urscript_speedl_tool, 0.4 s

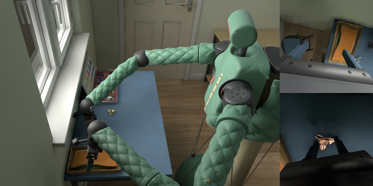R -289 1201 1108, 0 100 -1, -32 1 95, 51. L -217 1005 739, -26 97 -1, -5 0 100, 110. Base. Camera 1217, 1 63 78, 100 -2 0

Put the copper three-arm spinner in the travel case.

speedl(in_tool([0.000, 0.001, -0.052, 0.00, -0.01, 0.00]), a=5) # right
rq_move(160) # right
speedl(in_tool([0.000, 0.000, 0.000, 0.00, 0.00, 0.00]), a=5) # left
rq_move(0) # left
set_base([0.000, 0.000, 0.000])
